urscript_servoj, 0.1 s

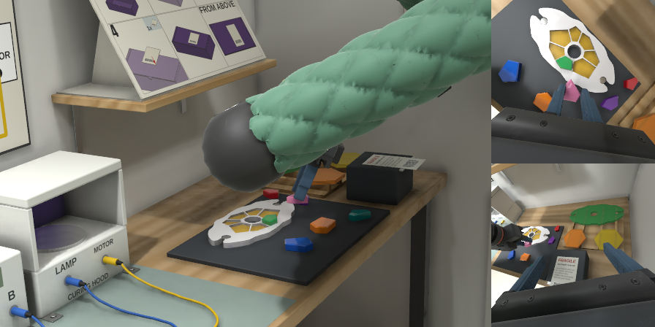R joints 105 -9 143 144 145 102 -156, 497 -382 188, 77 24 -59, 21 -97 -11, 110. L joints 62 17 -93 109 -141 98 114, 625 -109 70, 37 15 -92, 37 -93 0, 30. Torso joints 798. Camera 175 1313 578, 35 -89 -29, -93 -35 -4
servoj([1.8239, -0.1575, 2.5009, 2.5149, 2.5257, 1.7741, -2.7167]) # right
rq_move(0) # right
servoj([1.0815, 0.2886, -1.6239, 1.9012, -2.4585, 1.7166, 1.9937]) # left
rq_move(186) # left
set_torso([0.798])

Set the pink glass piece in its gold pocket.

servoj([1.1131, 0.2973, -1.6397, 1.8744, -2.4042, 1.7339, 2.1295]) # left
rq_move(254) # left
